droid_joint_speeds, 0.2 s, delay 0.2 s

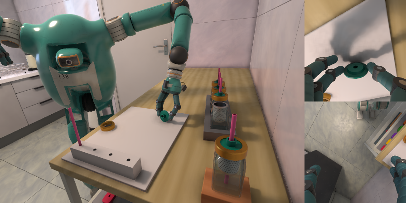R joints 133 75 -99 115 120 -84 -29, 395 -193 302, 0 0 -100, 0 100 0, 126, tips 0 -75 146, 12 74 147, -12 74 147. L joints 91 95 -111 111 -70 34 39, 413 359 35, 17 -32 -93, 93 36 5, 47, tips 0 30 146, 12 -40 147, -12 -28 150. Torso joints 466. Base. Camera 981 178 337, -90 20 -38, 25 96 -8

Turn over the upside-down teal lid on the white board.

[0.00, 0.00, 0.00, 0.00, 0.00, 0.00, 0.00, 0.00, 0.000, 0.000, 0.000, 0.000, 0.000, 0.000, 0.000, 0.000, 0.000, 0.17, -0.21, -0.06, -0.02, -0.38, 0.43, 0.52, 0.62, 0.000, 0.010, -0.002, 0.000, 0.000, 0.000, 0.000, 0.000, 0.000, 0.000, 0.000, 0.000, 0.00]
